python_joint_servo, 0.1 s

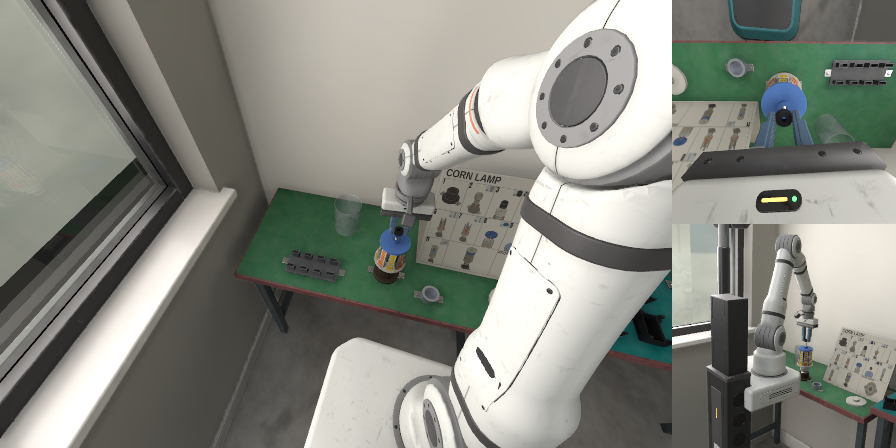R joints -21 15 126 0 39 -168, 433 145 984, 0 0 -100, -16 99 0, 22. Torso joints 524. Base. Camera -5 172 1547, 58 18 -80, 30 -95 0
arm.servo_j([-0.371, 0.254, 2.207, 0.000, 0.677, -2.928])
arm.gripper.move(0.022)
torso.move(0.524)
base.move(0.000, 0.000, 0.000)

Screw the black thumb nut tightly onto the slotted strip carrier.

arm.servo_j([-0.373, 0.257, 2.211, 0.001, 0.669, -2.925])
arm.gripper.move(0.000)
